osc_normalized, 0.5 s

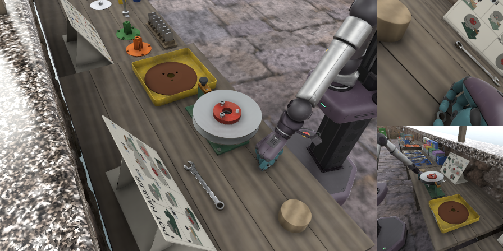R 496 314 776, 1 0 -100, 90 43 0, 5, tips 18 32 106, 18 60 108, 7 44 63, -10 42 56, -22 41 51. Base. Camera 916 874 1674, -16 -66 -73, -98 22 1

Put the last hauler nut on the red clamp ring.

[0.002, -0.004, 0.480, -0.005, 0.005, 0.098, 1.00, 0.000, 0.000, 0.000, 0.000, 0.000, 0.000, 0.000, 0.006, 0.003, -0.006, 0.005, -0.004, -0.002, 0.006, -0.004, 0.000, 0.000, 0.000]
